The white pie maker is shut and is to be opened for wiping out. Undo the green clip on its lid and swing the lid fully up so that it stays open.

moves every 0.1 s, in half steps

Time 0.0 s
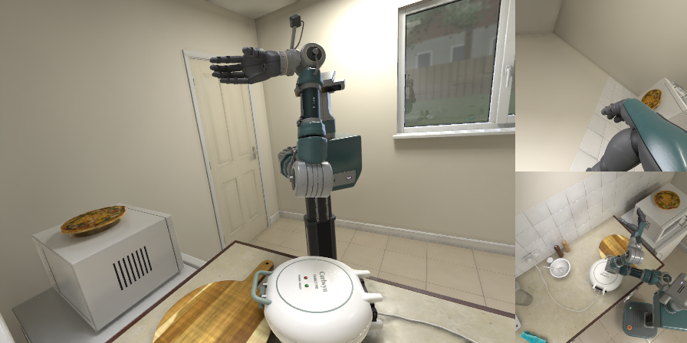C514 R491463407434495425425499566096t515488623i521606624m504606625r487607622l472604602e532544402

R503498503
Rm500498500
Ri498500500m500481499r500489501l500498501
Ri496500500m500456485r500458494l502476507
Ri495500500m502446462r502437467l506446496
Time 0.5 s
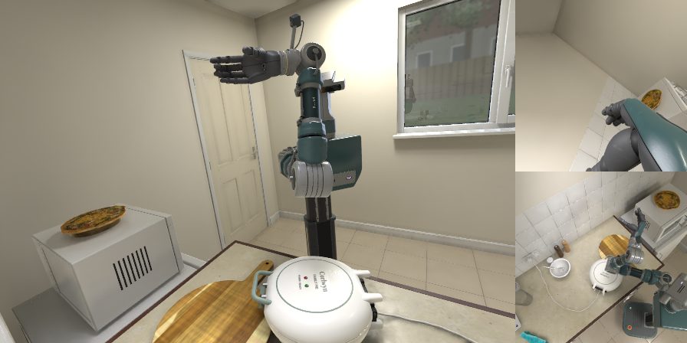C514 R491463407434495425425499566091t515488623i519605624m504582622r487588622l472597606e532544402

Rm502461457r503451448l507440468
Ri498500500m502484470l505463455
Rl501490466
Rm500499494
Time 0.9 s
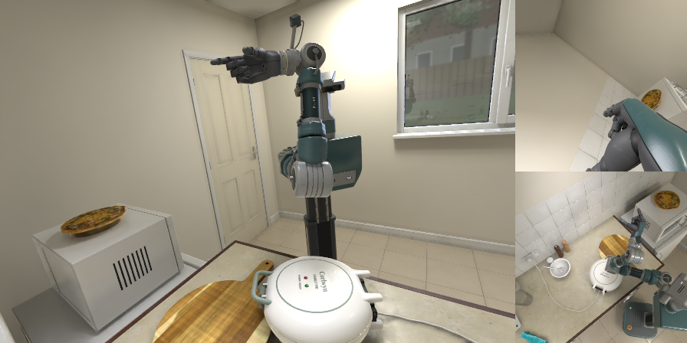C514 R491463407434495425425499566072t515488623i515605624m506544579r490539571l479538566e532544402

Rm500500496r500500498l500502495
R501504504r500501496l501501497
R501518504r500501496e498522501
R503534503r500500498l500500499e498538501
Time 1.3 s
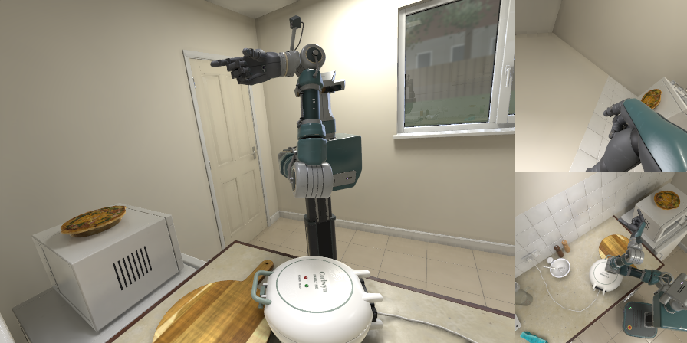C514 R491464407434495425425499566072t515488623i515606624m506544575r490540568l479539560e532546402

R503546503r500500499e498550501
R503552503e500554500
R504556505e498560499
R504546505e498552499
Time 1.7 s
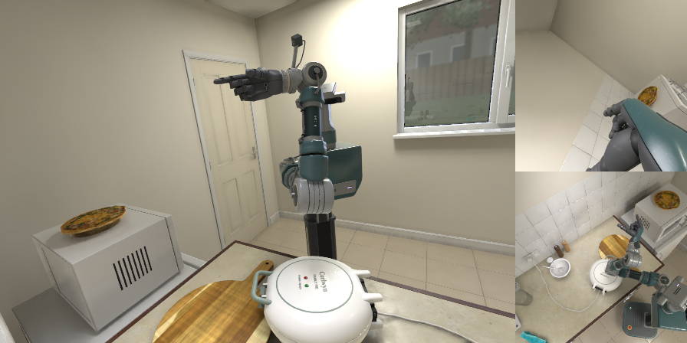C514 R491476407434495425425499566072t515488623i515606624m506544575r490540566l479539560e532557402

R501538504e498544501
R501532504e498536501
R503518503e500524500
R503504503
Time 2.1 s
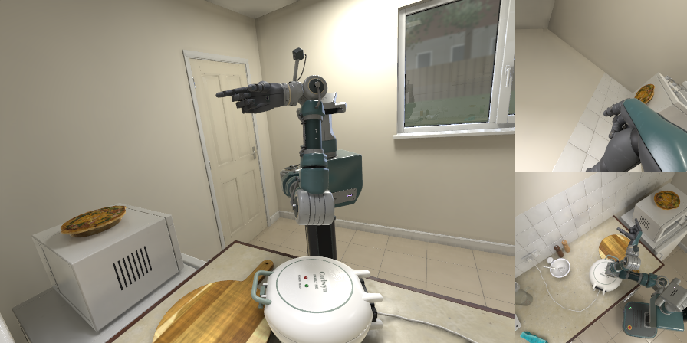C514 R491483407434495425425499566072t515488623i515606624m506544575r490540566l479539560e532564402

hold
hold
hold
hold
R502496506499502502500
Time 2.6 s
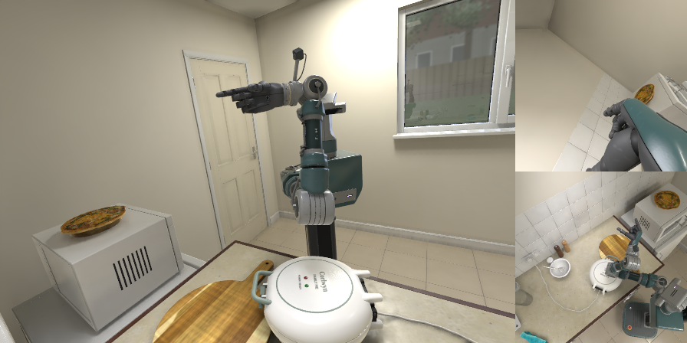C514 R491483407434495425425499566072t515488623i515606624m506544575r490540566l479539560e532564402

R501490510495504506500
R498482515490506509500
R496474520487510512500
R496466526482514518500e456504501
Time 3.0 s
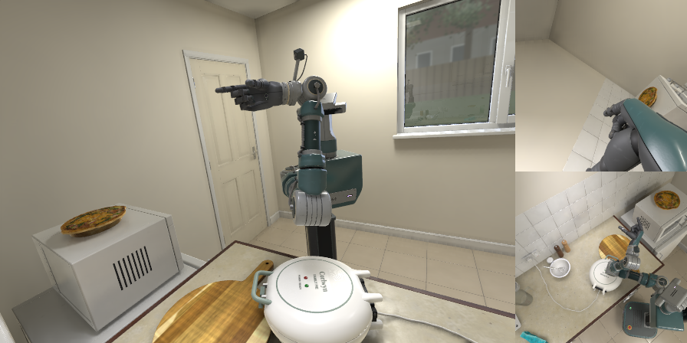C514 R490479409431486429428499570072t515488623i515606624m506544575r490540566l479539560e530565402

R497458532479518525500
R501452537476520530500
R510446541474520537500e439512506
R521442540474518544500e426512510
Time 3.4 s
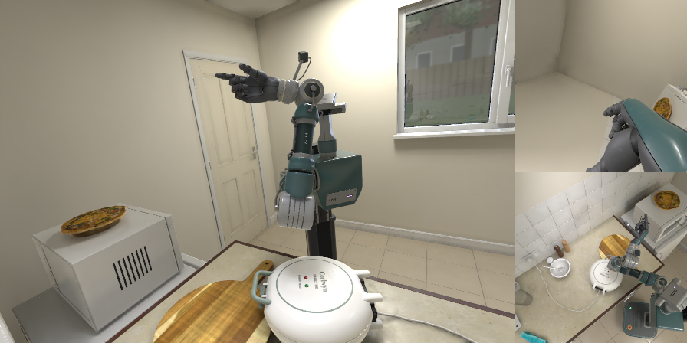C514 R490468417428460443439497579072t515488623i515606624m506544575r490540566l479539560e518565403

R528442537474518550500e419510516
R542442533475516556500e417510521
R556446525478514563500e410514528
R567454515481512569500e406514535
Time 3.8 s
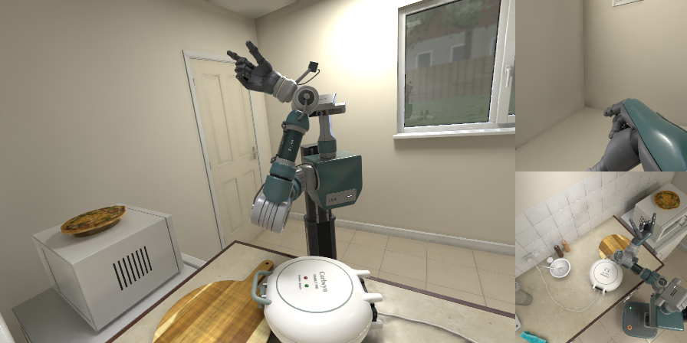C514 R499454424446425462452490587072t515488623i515606624m506544575r490540566l479539560e501567407

R577466499489508572500e401512545
R582478481498504576500e399510554
R585494463508498579500e402512562
R584516445518494578500e401510572
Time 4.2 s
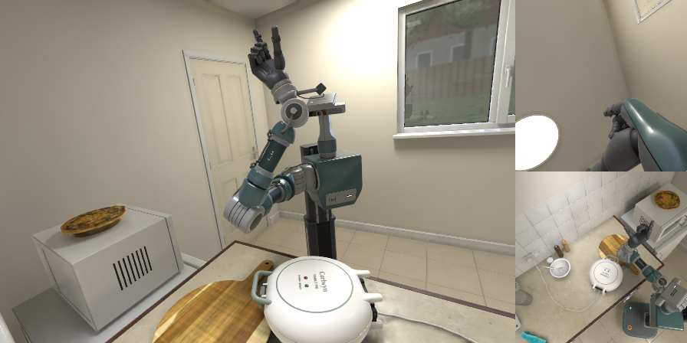C514 R517449419493407465465469588072t515488623i515606624m506544575r490540566l479539560e481568417

R575538425529492575500e407508579
R560558410541492571500e412506588
R543580401552490566500e417504597
R522600395562490558500e423504603
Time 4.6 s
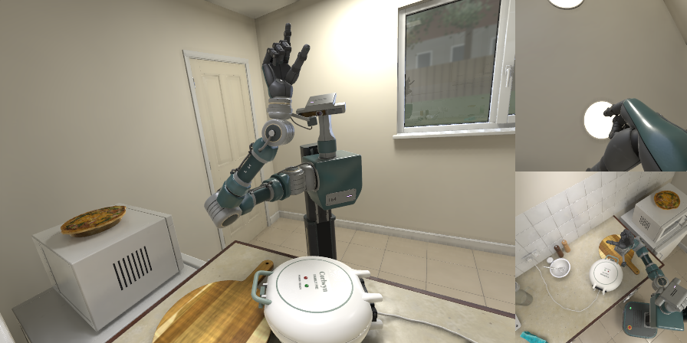C514 R532462399540429442485433572072t515488623i515606624m506544575r490540566l479539560e463570434

R499618394572490549500e431500609
R475638397581494538500e439500615
R452654404587498530500e450496616
R431672412592502520500
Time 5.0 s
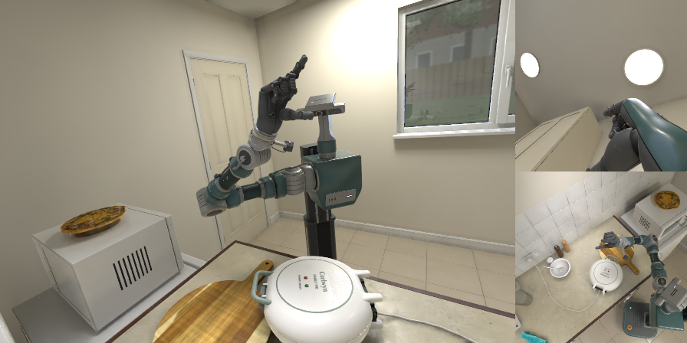C514 R527494376558485420507403523072t515488623i515606624m506544575r490540566l479539560e450569457

R411684429595506510500
R401690457595510502500
R395688486592512495500e486496603
R395680513589512489500e493504594
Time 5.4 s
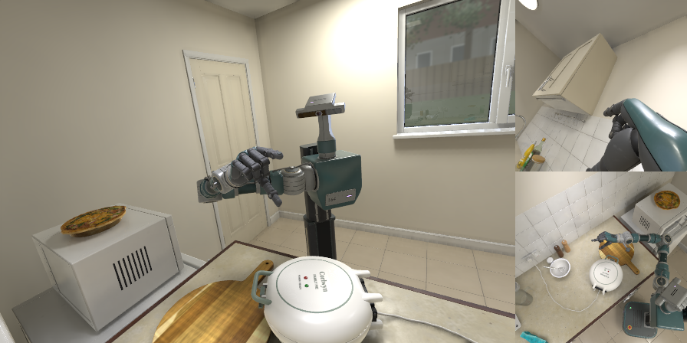C514 R505537366554542427507411455072t515488623i515606624m506544575r490540566l479539560e445567481

R400666535583514483500e499502592
R410650555575516479500e505494591
R422634568569516479500e508500581
R433616575563514479500e511502570
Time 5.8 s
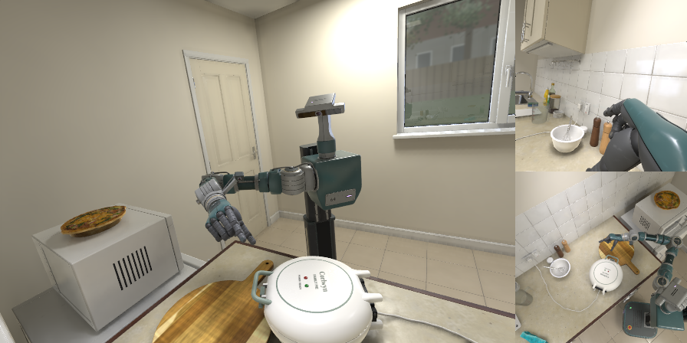C514 R485572377556568453489450414072t515488623i515606624m506544575r490540566l479539560e446567500

R445598573554514477500e512500561
R457582570545512478500e513498557
R467566564538510482500e513496542
R477550553531510484500e511498536
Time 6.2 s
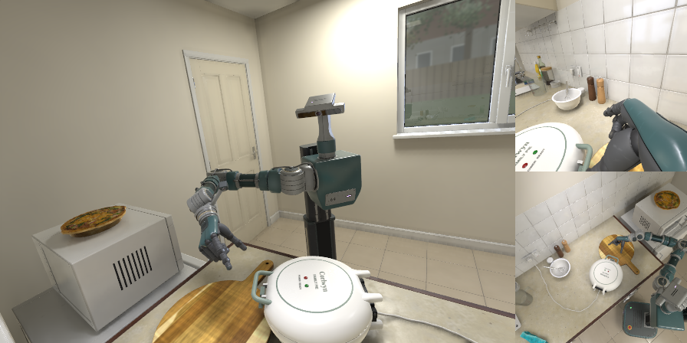C514 R475590393565571472475485404072t515488623i515606624m506544575r490540566l479539560e449567512

R484536543524508489500e508502527
R490524530516504491500
R497514518509502495500
hold
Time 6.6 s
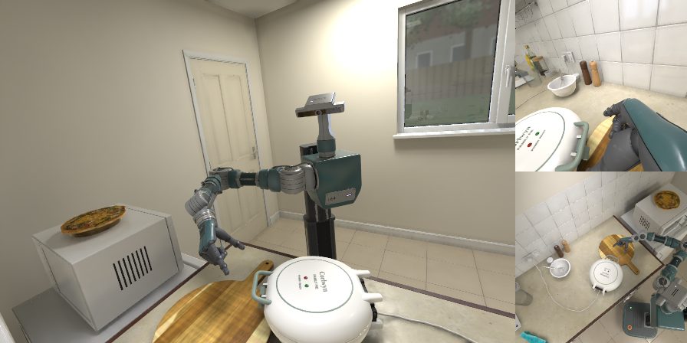C514 R472596400569569478470499405072t515488623i515606624m506544575r490540566l479539560e450567517

R502500499
hold
hold
hold
R504498501
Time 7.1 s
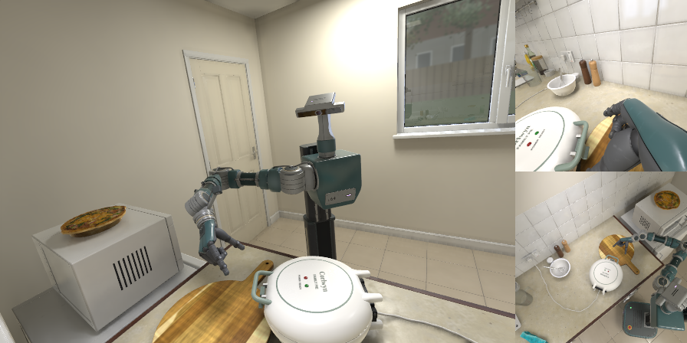C514 R472596400569569478470500404072t515488623i515606624m506544575r490540566l479539560e450567517

R503506497t500505501i500495501
R504520493502498499500t500511502i500490502
R506534486502496499500t500512501i500489501
R509544481500496500500t500512500i500487500
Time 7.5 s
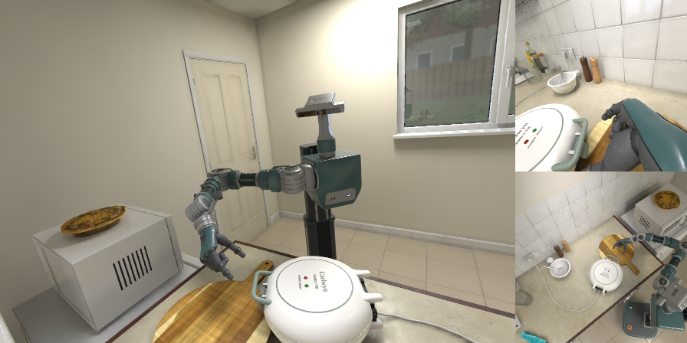C514 R473601398569569480472500404054t515500625i515594626m506544575r490540566l479539560e450567515

R513552479499494502500t500510500i500489500
R521558479501492502500t500511500i500488500
R528558481500492500500t500512500i500488500
R530554482500494500500t500510500i500495500
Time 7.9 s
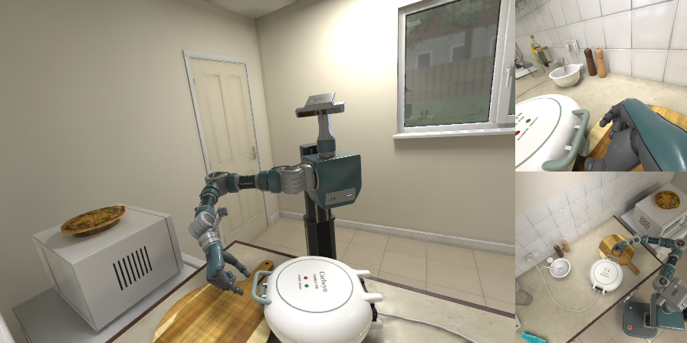C514 R476612395570569484477500403035t515512625i515580625m506544575r490540566l479539560e448570508

R531546486500494500500t500502500i500496500
R533540490t500502500
R532532494i500497500
R528526496t501511498i501488498m500500498r500500498l500500498
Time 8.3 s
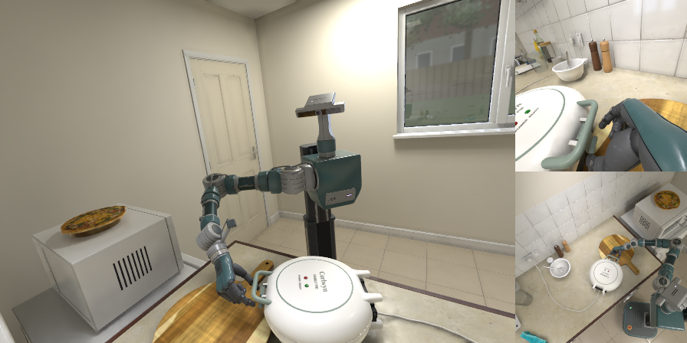C514 R483622392571569486480500402027t515517625i516575625m506544574r490540566l479539560e446571503

R524520497t500501500i500498500m500500499r499500500l501500500
R518516499i499503500m500500501r500500501
R512508498m500500501r500500501l500500501
R508502500
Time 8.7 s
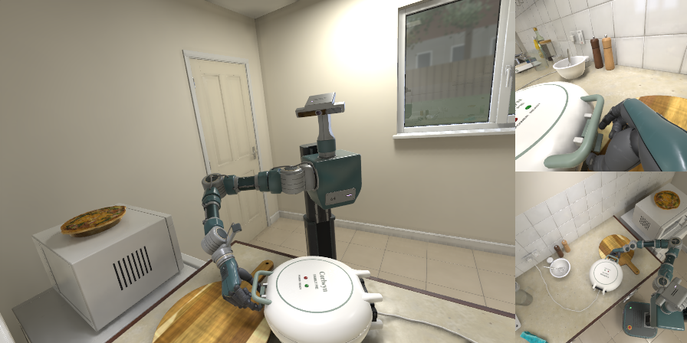C514 R486625391571569486480500402027t515518625i515575625m506544574r490540566l479539560e446570501

R504500501
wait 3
R502498501
R505496503
hold
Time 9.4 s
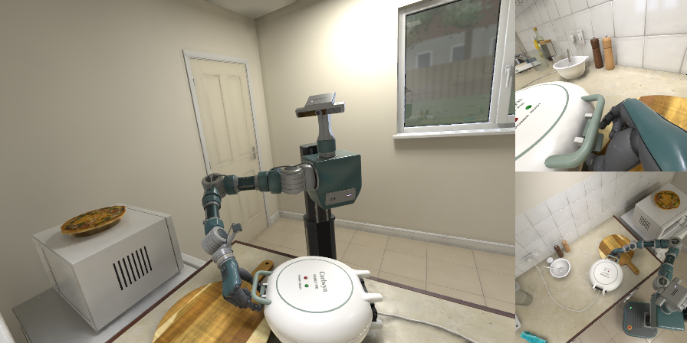C514 R487625391571569486480500402027t515517625i515575625m506544574r490540566l479539560e446570501

hold
hold
R508506500t500507500i500495500
R512512498i500490500
R510510499500498500500t500507499i500494500
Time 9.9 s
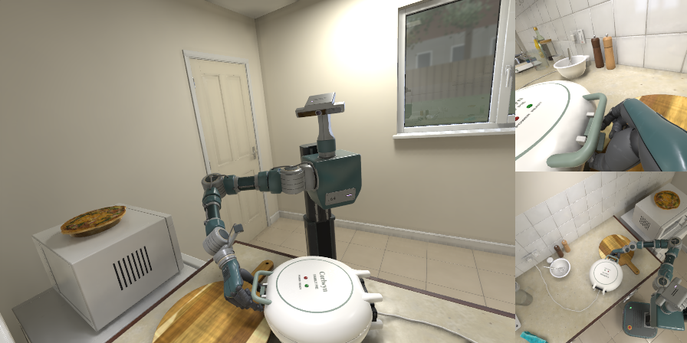C514 R488626391571569486480500402020t515522625i515571625m506544574r490540566l479539560e446570500

Rt500505500i500499500
Rt500504499i501496499
Rt501517495i502482495m500500498r500500498l500500498
Rt503529489i505469488m500500497r500500497l501500497
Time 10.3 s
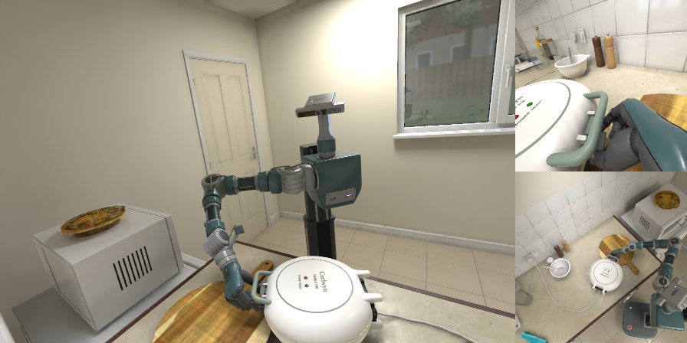C514 R488627391571569486481500402016t515526624i515570625m506544574r490540566l478539560e446571500

Rt504534486i506465485m500500497r500500497
Rm500500497r500500497l501501497
Rm500500497r500500497
R497498503499500504500t506529488i504471487m500500497r500500497l500500498
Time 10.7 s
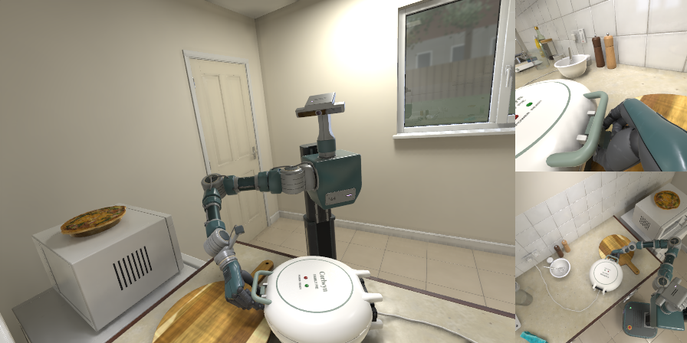C514 R488627391571569486480500402000t514538621i516558622m506544569r490540562l479540555e446570500

R490492503499500504500t505519493i504481493m500500497r500500497l500500498
R487490504500500506500t504513496i502488497m500500497l500500498
R489488504500500506500t501509498i498491498m500500497r500501497l500501498
R490488503500500508500t500502500i494496499m500500497l500501498
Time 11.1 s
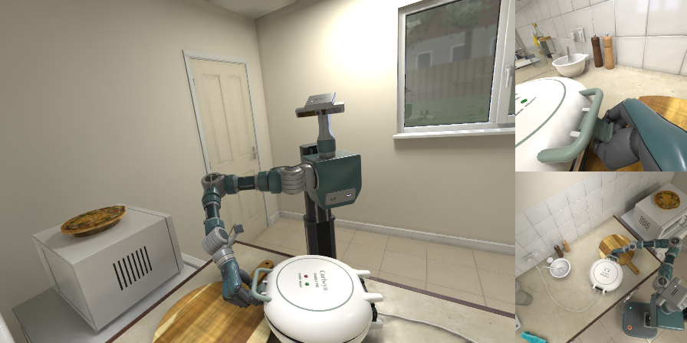C514 R486627391568572486480500402000t517542620i521554622m506544566r490540559l479540553e446569500

R485486505502500508500t502498501i498500500
R483486505502500508500t502497501i499503501m500501498r500501499l500501499
R483486505500502508500t500496501i499505501m500501499
R489488504t499497501i499504501m500500501r499502500
